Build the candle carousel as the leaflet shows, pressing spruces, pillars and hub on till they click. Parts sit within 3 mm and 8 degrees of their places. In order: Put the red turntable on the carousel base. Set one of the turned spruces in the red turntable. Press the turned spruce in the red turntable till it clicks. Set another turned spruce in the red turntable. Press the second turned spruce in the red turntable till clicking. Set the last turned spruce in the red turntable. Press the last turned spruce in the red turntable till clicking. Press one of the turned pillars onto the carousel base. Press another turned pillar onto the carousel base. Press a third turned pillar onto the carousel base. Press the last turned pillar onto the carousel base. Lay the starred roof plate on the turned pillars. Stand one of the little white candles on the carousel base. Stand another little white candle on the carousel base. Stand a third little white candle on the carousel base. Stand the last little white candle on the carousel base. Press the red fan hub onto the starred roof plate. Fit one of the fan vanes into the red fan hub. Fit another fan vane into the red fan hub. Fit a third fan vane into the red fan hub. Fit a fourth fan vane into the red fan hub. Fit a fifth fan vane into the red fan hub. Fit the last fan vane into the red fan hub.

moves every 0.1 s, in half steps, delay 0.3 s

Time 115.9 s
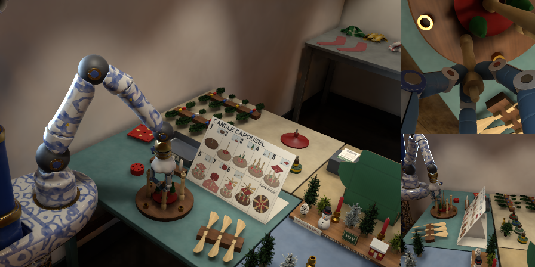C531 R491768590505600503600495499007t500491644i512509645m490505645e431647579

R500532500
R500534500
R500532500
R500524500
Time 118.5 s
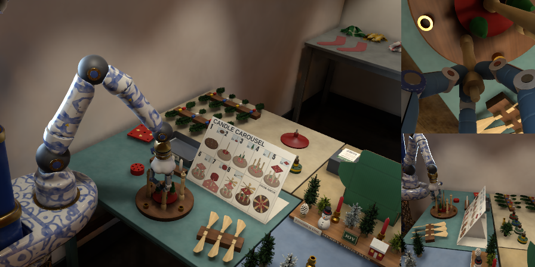C531 R490768590505600503600495499007t500492644i513508645m491505645e431647579

Rt500524483i467480472m532482471
Rt500509495i487492493m513493492
Rt500499500i500500501m500500501
Rt500499500i501501500m499501500
Rt500499500m499501500
Rt500499499i501501499m499501499
Rt500494500i504502499m494504500
Rt500484501i511506500m487509500
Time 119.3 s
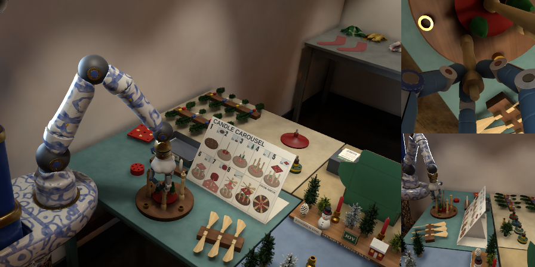C531 R490768590505600503600495499011t500489645i515509647m489505646e431647579

Rt500481502i515508500m484510501
Ri509505501m489507501
Rt500494501i503501501
hold
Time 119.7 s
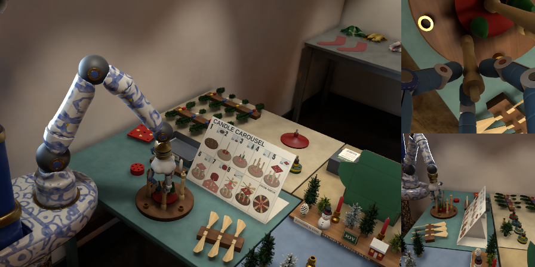C531 R490768590505600503600495499024t500481645i520512646m483509645e431647579

R500498500i499499500
R500490500
R500480500
R500464500
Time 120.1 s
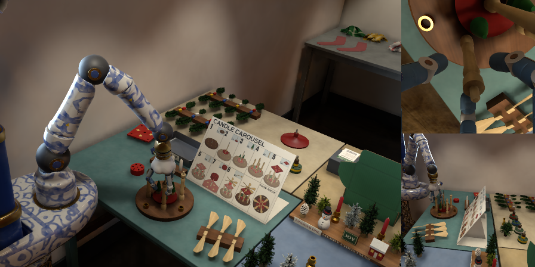C531 R490768590505600503600495499048t500468646i528516647m473516646e431647579

R500446500
R498426504
R495416511500502500500
R491422521500504500500
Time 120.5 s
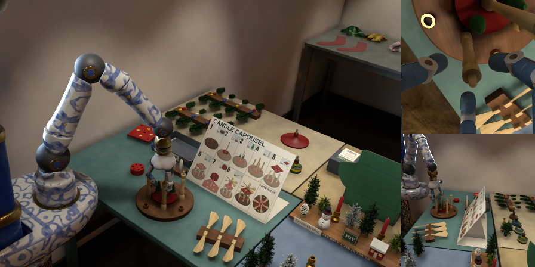C531 R490762590505600503600495499048t500468647i528516647m472516646e428645578

R486440532498506501500
R478460548500506503500
R472480560500504503500
R467504574501504502500
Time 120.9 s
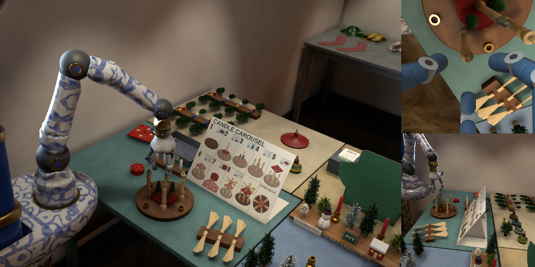C531 R489745594505600503600495497048t500468647i528516647m472516646e418641573

R464526583501506502500
R464546583501508502500
R466558579500508500500
R467570574500506500500
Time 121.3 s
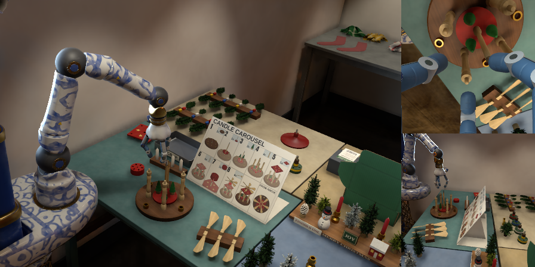C531 R482743608504600503600496493048t500468647i528516647m472516646e415641574

R470576564501506502500
R478578551501506502500
R483574537501504502500
R489562523
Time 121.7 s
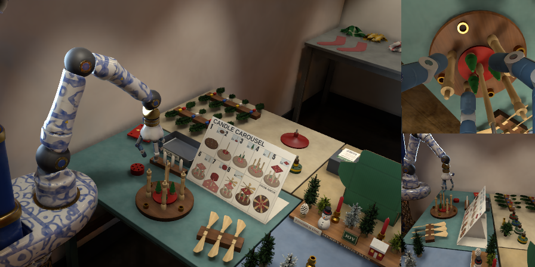C531 R475757625504600501599496487048t500468647i528516647m472516646e419644584

R494546512502502499500
R496530505
R500518503
R500508500
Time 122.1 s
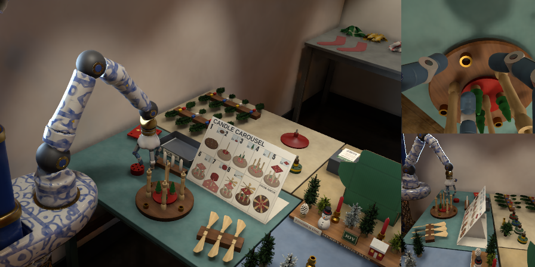C531 R472772632503600501599497484048t500468647i528516647m472516646e425649595

hold
hold
hold
R502496499
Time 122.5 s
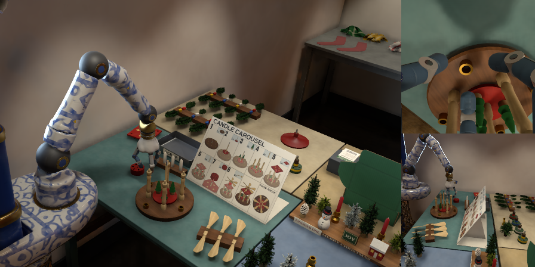C531 R471775632503600502599497484048t500468647i528516647m472516646e427651597

R500484500e505486496
R500468500e503468498
R500456500e500458500
R500448500e496454495
R500450500e496456495
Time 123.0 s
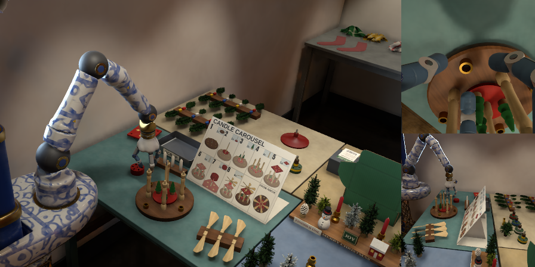C531 R471773632503600502599497484048t500468647i528516647m472516646e427650596

R500460500e500460500
R500462500e501460502
R500458500e501458502
R500462500e502460503
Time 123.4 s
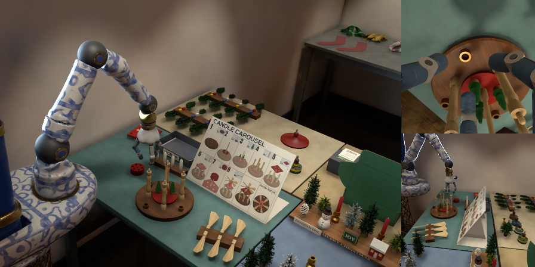C531 R471763632503600502599497484048t500468647i528516647m472516646e427640596

R500474500e507468507
Re505484504
hold
hold
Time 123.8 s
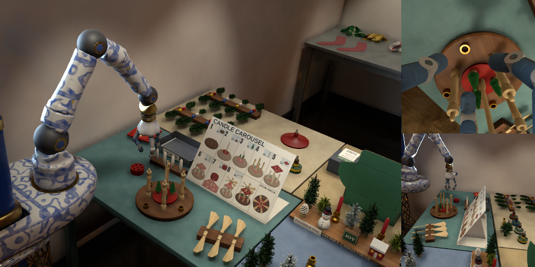C531 R471754632503600502599497484048t500468647i528516647m472516646e427631596

hold
hold
hold
B506500500
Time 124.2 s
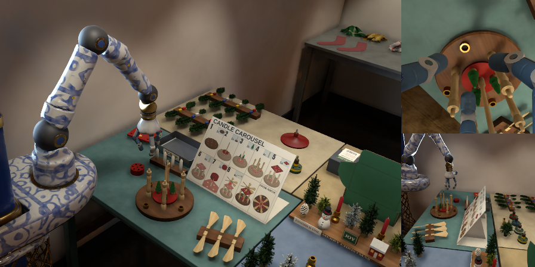C531 R471753632503600502599497484048t500468647i528516647m472516646e428629596

B515500499
B524499499
B531499499
B535499499
B537499499
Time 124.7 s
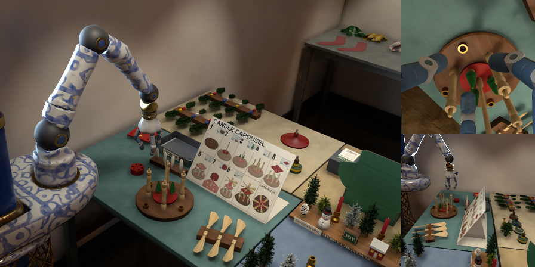C531 R473753634504600502599497484048t500468647i528516647m472516646e429629599

B536499499
B533499499
B526499499
B518499499
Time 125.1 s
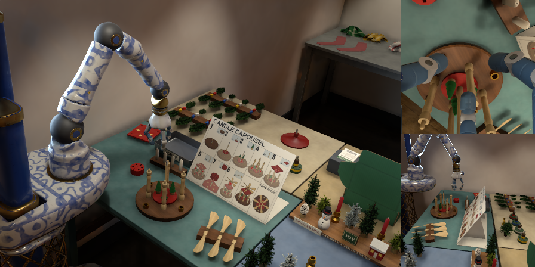C531 R483753646503600502599497483048t500468647i528516647m472516646e439629610

B509500499
hold
hold
hold
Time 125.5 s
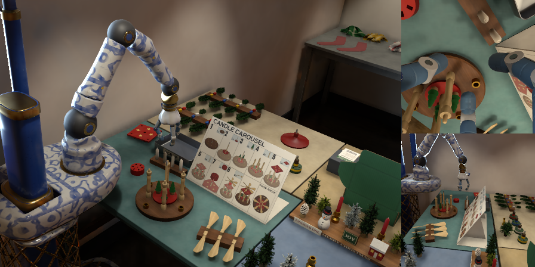C531 R491753655503600502598497483048t500468647i528516647m472516646e447629619

hold
hold
hold
R498492504
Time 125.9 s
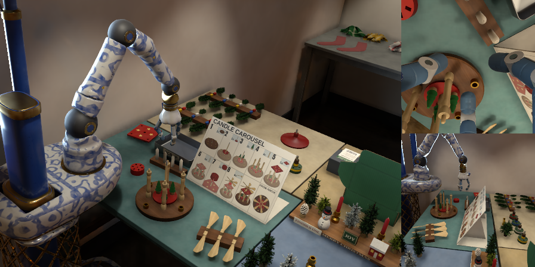C531 R491753655503600502598497483048t500468647i528516647m472516646e447629619

R496486511
R489486528500502500500
R478492548
R470502570500506500500
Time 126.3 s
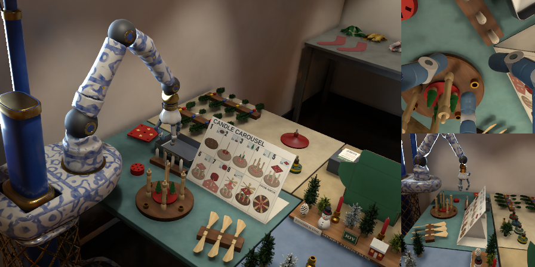C531 R491752655503600502598497483048t500468647i528516647m472516646e447629619

R463510585500508503500
R459520593500510503500
R458526598501510502500
R458530598501510502500
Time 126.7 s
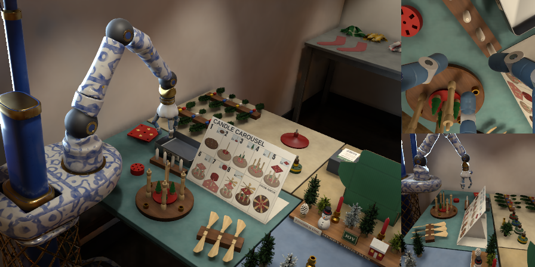C531 R487751665503600501598497480048t500468647i528516647m472516646e444630623

R459532595501510502500
R457536594501510502500
R459538593501510502500
R460540594501510502500
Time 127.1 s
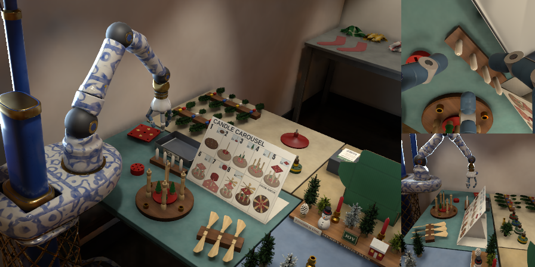C531 R477756686502600500596498473048t500468647i528516647m472516646e442638637

R461542591500510500500
R461546591500510500500
R463550587503510500500
R467552579503508500500
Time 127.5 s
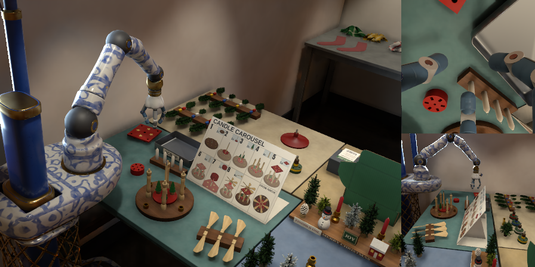C531 R468765707500600499594499466048t500468647i528516647m472516646e439651651

R471550569501506502500
R478544551
R487536532503502500500
R495524516
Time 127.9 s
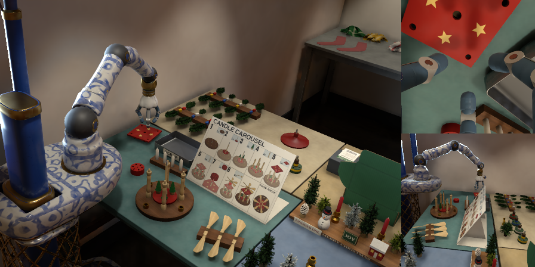C531 R460776726500600498591499459048t500468647i528516647m472516646e435669662

R499516508
R501508504
hold
hold
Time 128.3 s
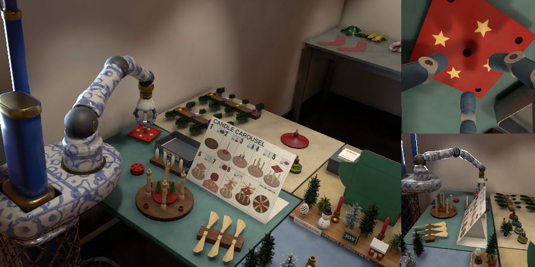C531 R456783733500600498590500457048t500468647i528516647m472516646e434681667

hold
hold
Rt500499500
Rt500488503i510506503m490506503
Rt500461501i533519501m467519501
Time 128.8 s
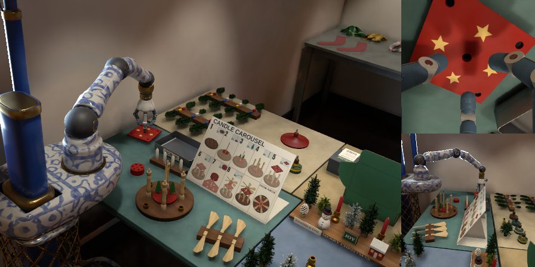C531 R456785734500600499590500457048t500468647i528516647m472516646e434683667

Rt500440490i554531490m446531490
Rt500441479i555532480m445532480
Rt500462480i537521480m463521480
hold
hold
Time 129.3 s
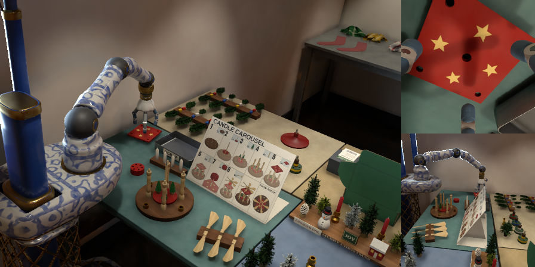C531 R456785734500600499590500457121t500429647i559534649m442534648e434683667

Rt500493494
Rt500499498
R500502500t500503502i497499502m503499502
R500510500t500509507i492495506m508495506
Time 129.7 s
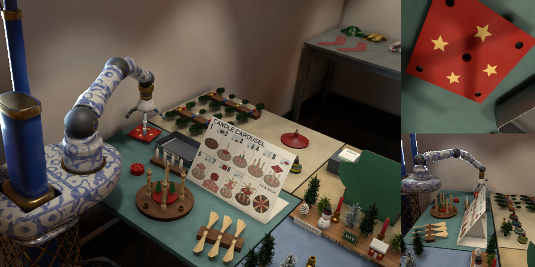C531 R456785734500600499590500457142t500392629i595555629m406554630e434683667

R500520500t500512509i489494508m510494507
R502530499t500507506m504497503
R500538497t500505504i497498502m503498502
R500536500t500501500i498499501m501500501
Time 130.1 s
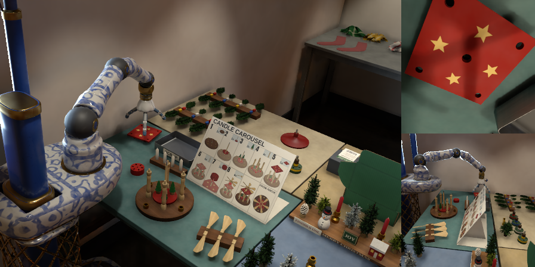C531 R456785734500600499590500457142t500392629i594554630m408553631e434683667

R500526500t500503501i494496504m506497504
R500518500t500501501i499499501m502499501
R499514498t500503502i496498503m504498503
Rt500507504i491495505m509495505
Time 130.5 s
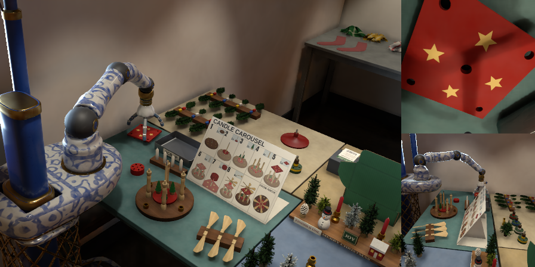C531 R456792734500600499590500457142t500402637i585549637m415549636e435689668

Rt500499500i501501499m499501499
Rt500497499
hold
Rt500503502i499500501m500500501
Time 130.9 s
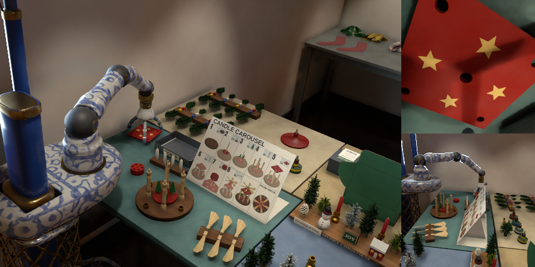C531 R456797734500600499590500457142t500407639i579545641m421546640e435691668

Rt500507505i497498503m502498503
Rm503498503
Rt500505503i496498503m505497504
Rt500504502i496497503m506497504
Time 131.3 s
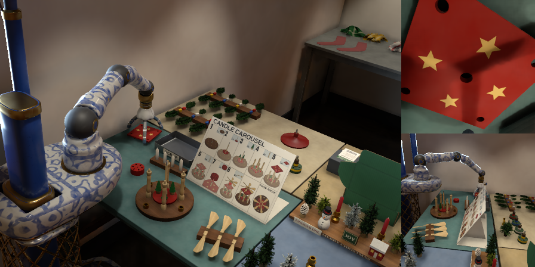C531 R456796734500600499590500457142t500404638i582547638m418548638e435691668

Rt500504502i496497503m506497504
Ri496498503m505497504
Rt500502502i496498503m505497503
Rt500502501i495498502m506496501
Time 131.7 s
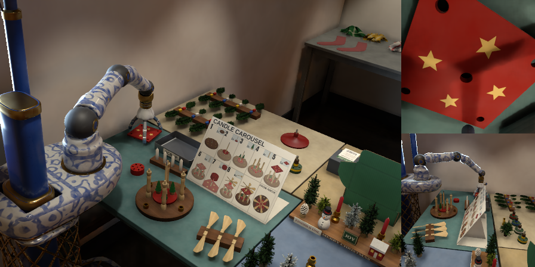C531 R456796734500600499590500457142t500412644i577545642m423545643e435691668

Rt500503502i494497502m506496501
Rt500505501i499500500m500501500
Rt500505500i501501499m499502500
Rt500504500i501501500
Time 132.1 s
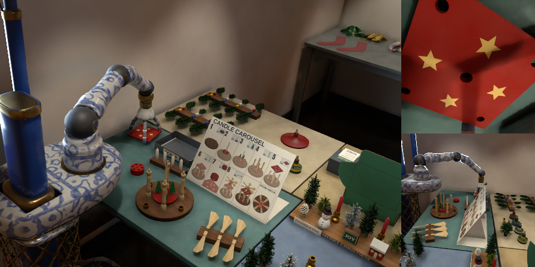C531 R456796734500600499590500457142t500416646i573542646m429541646e435691668

Rt500504500i501501500
Rt500504500i501501500
hold
Rt500502500
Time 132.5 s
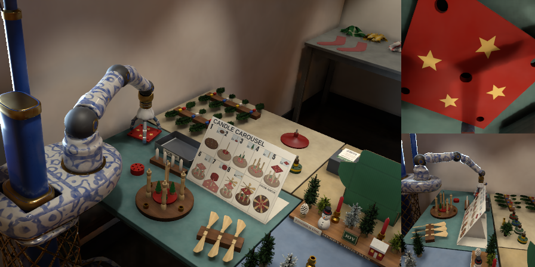C531 R456796734500600499590500457142t500422647i573542645m428541646e435691668

hold
Rt500501500
Rt500501500
hold
Rt500501500
Rt500499500
Rt500500501i492495503m507496503
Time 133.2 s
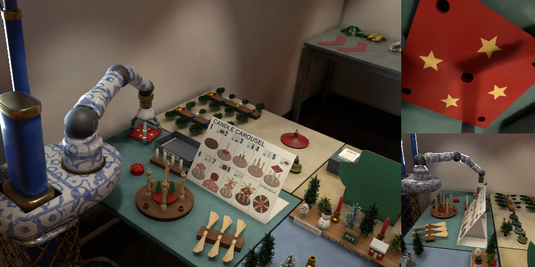C531 R456796734500600499590500457142t500426647i574543645m429541646e435691668

Rt500506502i486492506m514492505
Rt500510502i482490506m518490505
R500498500
R500492500t500509502i483492505
R500480500
R504464495500502500500i483493505
R509448486
R519434471500506500500
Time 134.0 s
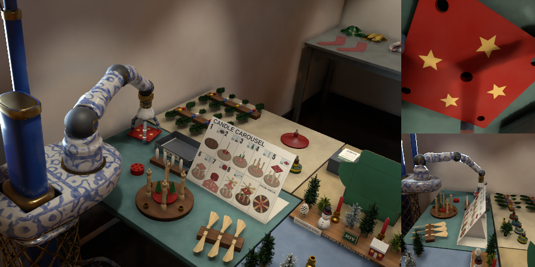C531 R456796734500600499590500457138t500428648i571539647m431538647e435690668

R527424455500510500500
R533424443500510500500
R539428439498510501500
R539444439498510501500i483494505m517494505
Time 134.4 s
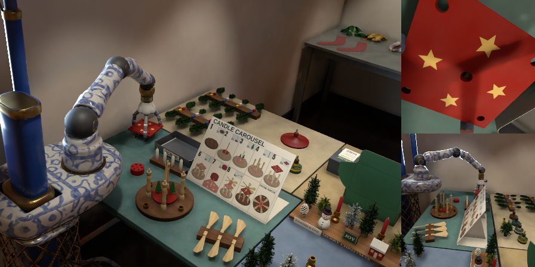C531 R458785731500600500589500455138t500428648i571539647m431538647e435679666

R534460445497508500500
R526482458
R520498470498502501500
R511510482
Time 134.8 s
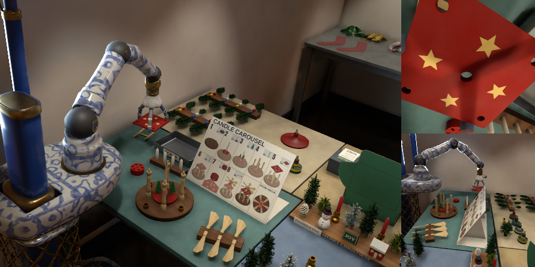C531 R466770718499600501586501448138t500428648i571539647m431538647e437661658

R506512491
R500508497499500498500
hold
R500500500
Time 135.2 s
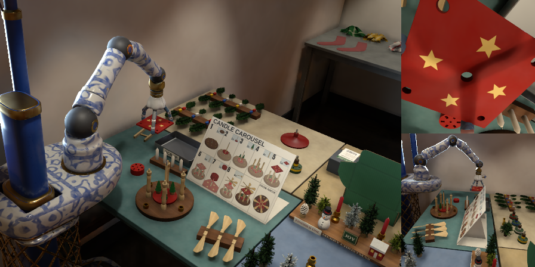C531 R471769711499600500584501446138t500428648i571539647m431538648e439656655

hold
hold
B495497500
B487492500
Ri483495505m518494504 B478486500
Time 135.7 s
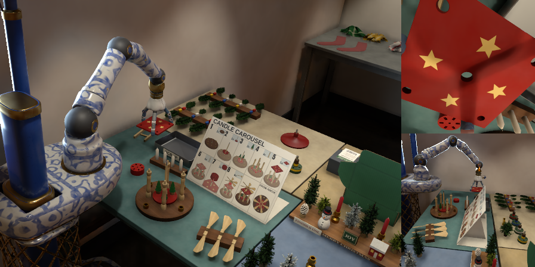C531 R471770711500600499584500446138t500428648i571539647m431538648e439657655

B471480500
B464476500
B459473500
B455471500
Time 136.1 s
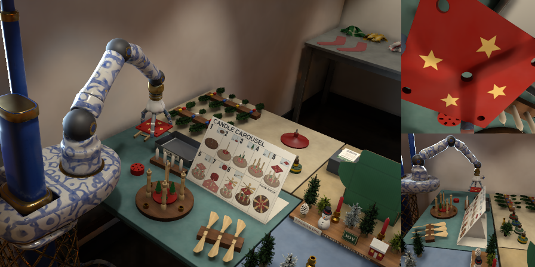C531 R470770705500600499584500446138t500428648i571539647m431539648e438657649

B453469500
B454469500
B457471500
B460474499
